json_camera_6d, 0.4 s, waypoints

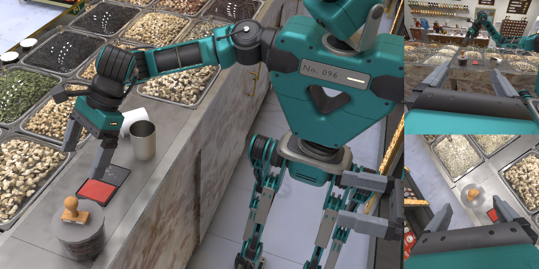R -241 50 822, -39 87 31, -69 -49 53, 94. L 248 108 697, -94 -17 29, 34 -54 77, 94. Camera 842, 1 -74 -67
{"right": {"position": [-0.241, 0.050, 0.822], "rotation": [-0.610, 0.010, -0.793, -0.693, -0.493, 0.527], "gripper": 0.094}, "left": {"position": [0.248, 0.108, 0.697], "rotation": [-0.026, -0.823, -0.568, 0.336, -0.542, 0.770], "gripper": 0.094}}

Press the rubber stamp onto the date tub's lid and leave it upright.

{"done": true}
